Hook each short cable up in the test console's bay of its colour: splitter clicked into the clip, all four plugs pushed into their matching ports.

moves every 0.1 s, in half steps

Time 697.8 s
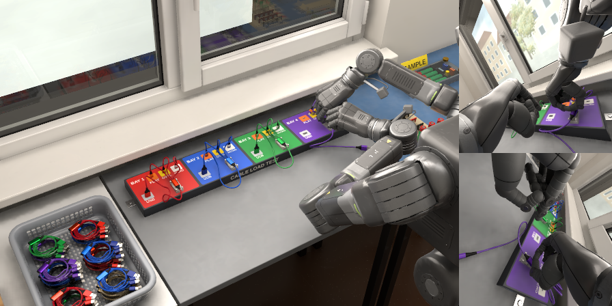C541 R573774603491598516411500454000t517540606i519549607m507544565r490542558l478541553e660738567 L572758581452572551567567469000t521456580i517453624m506457575r490460566l478461559e556753494

Rt504521484
hold
Rt503518487i504484487m500500497r499501498l500501498
Rt502515489i503488489
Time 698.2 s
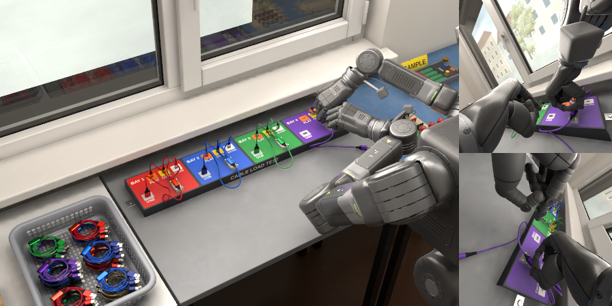C541 R573774603491598516411500454000t517540606i519549607m507544565r490543557l478542552e660738567 L572758581452572551567567469000t521456580i517453624m506457575r490460566l478461559e556753494

Rt502511492i503491492r500501498
Rt501508494i502494494m500501497r500501498l500501498
Rt501505496i502496497r500501498 L502502504
Rt501500499i501500500m500501497r500501498l500501498 L507512515e509494513
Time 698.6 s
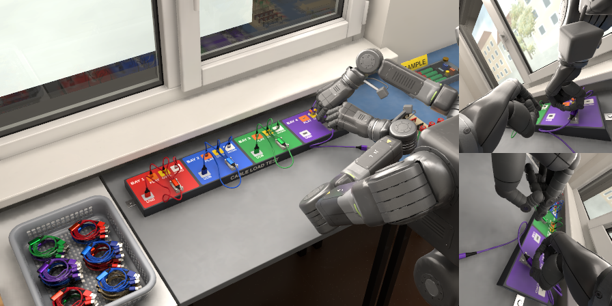C541 R573774603491598516411500454000t517540605i520550606m507545560r490544554l478543549e660738567 L572758581452572551567567469000t521456580i517453624m506457575r490460566l478461559e556753494

Rt501504497i501496498m500500501r500500501l501499501 L513522529e511482527
Rt502515490i501487491m499499504r500499503l501498503 L518530541e514470539
Rt504524481i504479481 L518532543e516466541
Rt505526479i505477478m500500502 L513530537e517470537
